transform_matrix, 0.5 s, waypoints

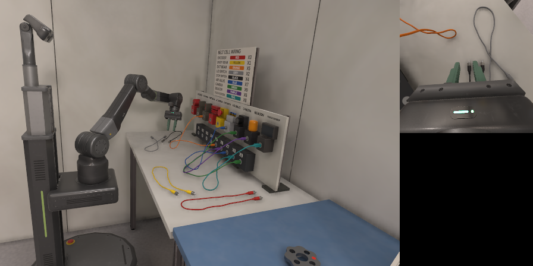R 547 296 918, -26 -44 -86, -85 53 -1, 30. Base. Camera 71 -1287 1328, 39 89 -25, 92 -38 7
matrix: -0.460 -0.849 -0.261 0.547 -0.727 0.528 -0.439 0.296 0.510 -0.012 -0.860 0.918; gripper: 0.030
base: 0.000 0.000 0.000

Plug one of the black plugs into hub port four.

matrix: -0.494 -0.822 -0.282 0.548 -0.712 0.569 -0.411 0.304 0.498 -0.003 -0.867 0.893
